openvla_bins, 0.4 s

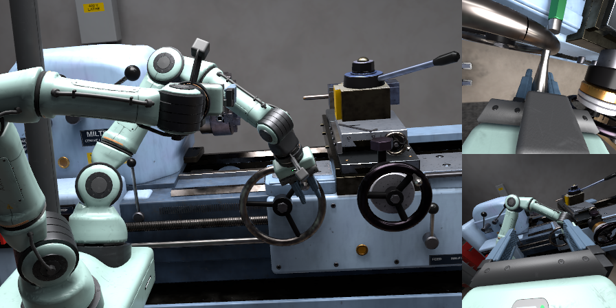R -49 -114 1149, 12 -22 97, 99 4 -12, 94. L 194 100 1548, 42 73 54, 91 -38 -19, 28. Camera 1510, -9 -96 -27

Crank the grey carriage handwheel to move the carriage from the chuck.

128 128 128 128 128 128 255 154 195 148 127 130 120 65
